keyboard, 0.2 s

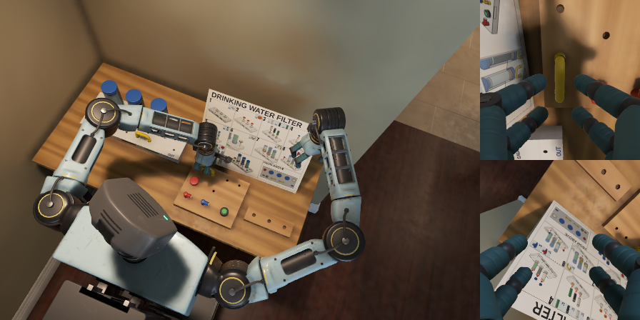R 290 1013 482, 0 100 0, -95 0 -32, 60, tips 19 -38 131, 19 38 131, -19 38 131, -19 -38 131. L -29 1226 539, 0 100 0, -39 0 -92, 24, tips 19 20 131, 19 -20 131, -19 -20 131, -19 20 131. Base. Camera 1322, 7 91 42, 100 -8 0

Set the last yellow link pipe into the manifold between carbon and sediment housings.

R> x1 L> a1 f17 x1
